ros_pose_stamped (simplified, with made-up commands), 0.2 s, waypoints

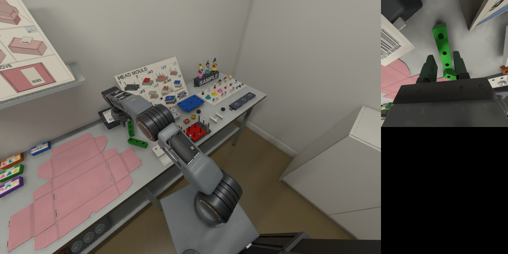R 626 230 65, 0 0 -100, -10 -100 0, 37. Base. Head -27 49. Camera 10 132 611, 58 -30 -76, -45 -89 0
pose: {position: {x: 0.6256, y: 0.2301, z: 0.0650}, orientation: {x: 0.999, y: -0.050, z: 0.001, w: 0.002}}
gripper: {position: 0.0370}
base: {forward: 0.0000, left: 0.0000, turn_left: 0.000}
head: {pan: -0.468, tilt: 0.858}

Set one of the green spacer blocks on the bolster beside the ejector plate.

pose: {position: {x: 0.6259, y: 0.2307, z: 0.0613}, orientation: {x: 0.999, y: -0.051, z: 0.003, w: 0.000}}
